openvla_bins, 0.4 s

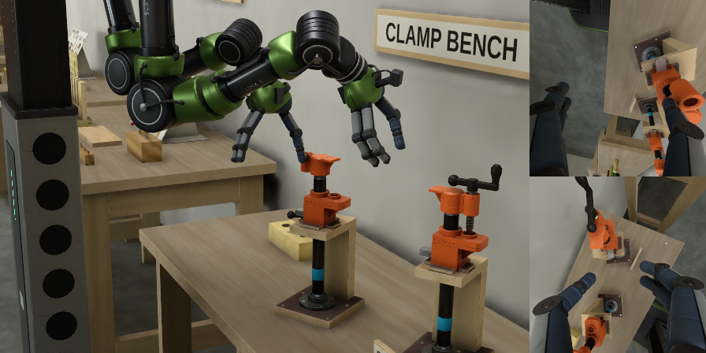R 218 -49 1423, 41 90 13, -56 36 -75, 61, tips 0 -40 146, 12 38 147, -12 38 147. L 13 -43 1635, 1 100 -1, 88 0 47, 126, tips 0 73 146, 12 -74 147, -12 -74 147. Base. Camera 736, 0 -97 -26

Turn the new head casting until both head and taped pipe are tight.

129 128 128 128 128 128 124 128 128 128 128 128 128 128 128 128 176 131 120 128 128 128 255 128 128 128 128 128 128 128 128 128 128 128 128
